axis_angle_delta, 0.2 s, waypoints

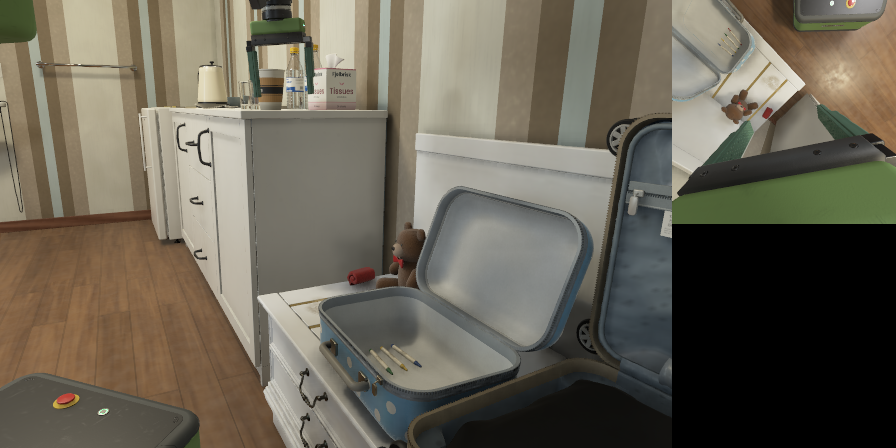R 579 -280 518, 8 -4 -100, -21 98 -6, 110. Camera -396 -753 484, 91 33 -25, 34 -94 0

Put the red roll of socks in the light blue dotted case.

position: 0.1 0.0 0.0; rotation: 0.01 -0.04 1.00 0.5
